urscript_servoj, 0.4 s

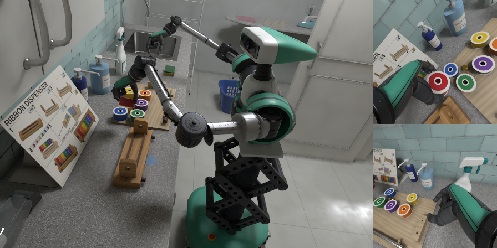R joints 67 73 -36 75 111 -74 10, 553 -413 1114, -1 64 -77, 100 1 0, 22, tips 15 21 125, 15 73 125, 6 43 74, -10 40 66, -21 39 60. L joints 94 26 -68 83 66 -83 37, 598 40 1069, -9 0 -100, -95 29 8, 62, tips 15 -9 125, 23 -87 125, 6 -86 125, -10 -43 56, -22 -42 51. Torso joints 250. Base. Camera 366 1059 1725, -3 -81 -59, -99 -5 13
servoj([1.1760, 1.2669, -0.6275, 1.3031, 1.9287, -1.2903, 0.1792]) # right
rq_move(196) # right
set_thumb([0.015, 0.021, 0.125]) # right
set_index([0.015, 0.073, 0.125]) # right
set_middle([0.006, 0.043, 0.074]) # right
set_ring([-0.010, 0.040, 0.066]) # right
set_little([-0.021, 0.039, 0.060]) # right
servoj([1.6352, 0.4499, -1.1932, 1.4425, 1.1475, -1.4500, 0.6468]) # left
rq_move(90) # left
set_thumb([0.015, -0.009, 0.125]) # left
set_index([0.023, -0.087, 0.125]) # left
set_middle([0.006, -0.086, 0.125]) # left
set_ring([-0.010, -0.043, 0.056]) # left
set_little([-0.022, -0.042, 0.051]) # left
set_torso([0.250])
set_base([0.000, 0.000, 0.0000])

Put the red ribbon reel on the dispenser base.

servoj([1.1776, 1.2675, -0.6269, 1.3046, 1.9277, -1.2911, 0.1810]) # right
rq_move(195) # right
set_thumb([0.015, 0.020, 0.124]) # right
set_index([0.015, 0.072, 0.125]) # right
servoj([1.7327, 0.5852, -1.2882, 1.6332, 1.0493, -1.6509, 0.6433]) # left
rq_move(129) # left
set_thumb([0.016, -0.036, 0.121]) # left
set_index([0.022, -0.073, 0.124]) # left
set_middle([0.006, -0.074, 0.123]) # left
set_ring([-0.010, -0.044, 0.055]) # left
set_little([-0.021, -0.041, 0.051]) # left
set_base([0.000, 0.000, -0.0001])
